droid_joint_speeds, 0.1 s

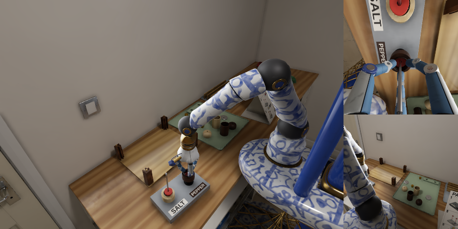R joints -75 31 -30 108 21 46 71, 334 348 107, 0 0 -100, 81 -59 0, 25, tips 0 -20 147, 19 11 147, -18 10 147. Torso joints 574. Base. Camera -47 794 812, 59 -58 -56, -72 -69 -6

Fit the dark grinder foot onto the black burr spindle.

[0.01, 0.02, 0.01, -0.02, 0.01, 0.00, 0.00, 0.92, 0.000, 0.000, 0.000, 0.000, 0.000, 0.000, 0.000, 0.000, 0.000, 0.000, 0.000, 0.000, 0.00]
